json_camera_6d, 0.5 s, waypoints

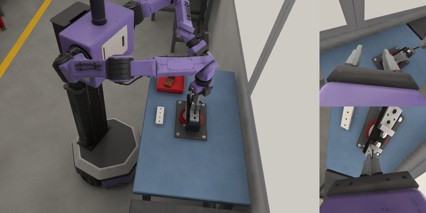R 167 -24 1236, -7 64 76, 83 -39 40, 4. L 240 -196 1360, 58 81 12, -65 55 -52, 60. Base. Camera 1980, 7 -64 -76
{"right": {"position": [0.167, -0.024, 1.236], "rotation": [-0.551, -0.663, 0.506, 0.831, -0.387, 0.399], "gripper": 0.004}, "left": {"position": [0.240, -0.196, 1.360], "rotation": [0.490, -0.219, -0.844, -0.655, 0.546, -0.522], "gripper": 0.060}, "base": [0.000, 0.000, 0.000]}

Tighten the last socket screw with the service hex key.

{"right": {"position": [0.169, -0.023, 1.237], "rotation": [0.101, -0.758, 0.644, 0.992, 0.124, -0.010], "gripper": 0.000}, "left": {"position": [0.241, -0.196, 1.360], "rotation": [0.491, -0.218, -0.844, -0.655, 0.546, -0.522], "gripper": 0.060}, "base": [0.000, 0.000, 0.000]}
